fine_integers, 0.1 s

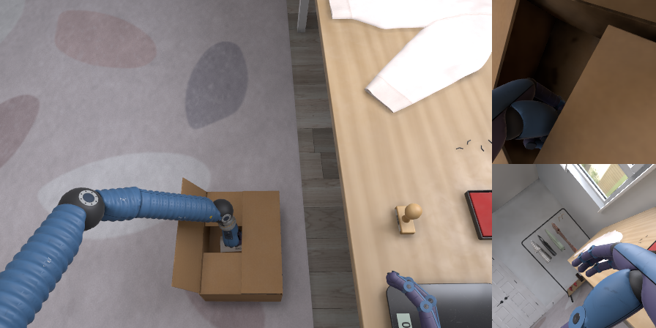R 683 -111 978, 1 100 1, 99 -1 12, 116, tips 15 -27 139, 23 111 142, 6 111 142, -11 111 137. L 808 346 95, 49 4 -87, 68 60 42, 0, tips 17 -34 144, 16 -54 142, 6 -33 74, -9 -33 66. Camera 538 -49 1546, 31 36 -88, 70 -71 -4
68344,-11136,97786,-11558,-12851,-13061,11620,1503,-2702,13872,2304,11069,14224,606,11095,14215,-1055,11149,13747,80830,34647,9483,11846,23956,3623,0,1689,-3435,14419,1564,-5392,14191,633,-3287,7372,-874,-3294,6625

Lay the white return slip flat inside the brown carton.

68329,-11138,97792,-11560,-12865,-13063,11620,1502,-2701,13873,2305,11069,14224,606,11094,14215,-1056,11148,13747,80827,34642,9482,11847,23957,3623,458,1459,-2448,14448,1530,-5656,14252,633,-3487,7872,-874,-3094,7025
